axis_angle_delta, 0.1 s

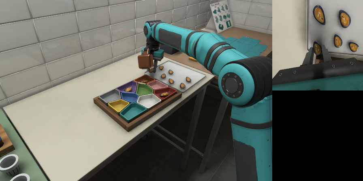R 842 -199 37, 0 0 -100, -89 -46 0, 28. Camera 146 433 539, 66 -50 -57, -60 -80 0

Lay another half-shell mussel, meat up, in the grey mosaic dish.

position: -0.3 1.5 3.0; rotation: 0.13 0.12 0.98 0.5; gripper: 2.5
